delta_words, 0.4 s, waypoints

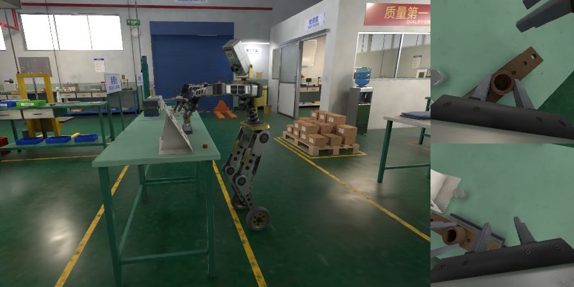R -322 273 2053, -41 83 -39, -69 0 73, 50. L -230 308 1948, -42 83 37, 66 0 75, 46. Base. Camera 424, 0 26 96, 100 2 0

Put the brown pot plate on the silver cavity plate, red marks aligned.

R right 1 up 1 tipaway 0 L right 1 down 18 away 1 cw 1 tipleft 1 close 12
